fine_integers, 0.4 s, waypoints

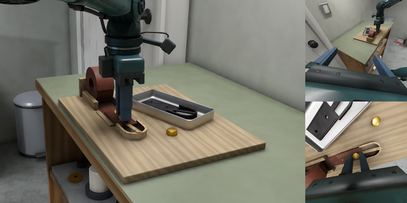R 383 -362 43, 1 -1 -100, -31 -95 1, 20. L 352 161 217, 49 -80 -33, -85 -36 -38, 110. Base. Camera -15 -941 329, 59 73 -35, 78 -62 4
38287,-36221,4266,30948,-4975,102,1977,35186,16098,21701,17444,-15282,15628,11000,0,0,0

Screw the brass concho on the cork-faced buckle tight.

38308,-36209,4272,26022,-17596,179,977,35179,16101,21689,17443,-15276,15629,11000,0,-1,-1
